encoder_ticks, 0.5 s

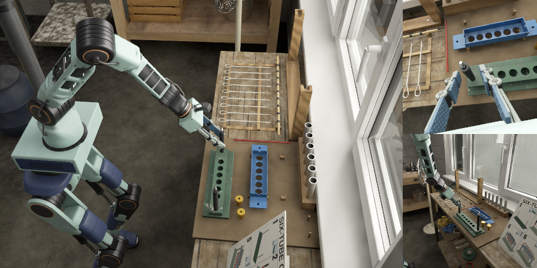R joints 19 36 38 131 -132 29 -51, 541 111 918, 60 6 -80, 11 -99 0, 42. Torso joints 386. Base. Camera 637 -850 2017, -11 66 -74, 99 12 -4
2260,2452,2482,3541,546,2382,1464,42,386,0,0,2048

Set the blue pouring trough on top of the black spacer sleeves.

2182,2296,2408,3476,1055,2271,1097,67,385,0,0,2048
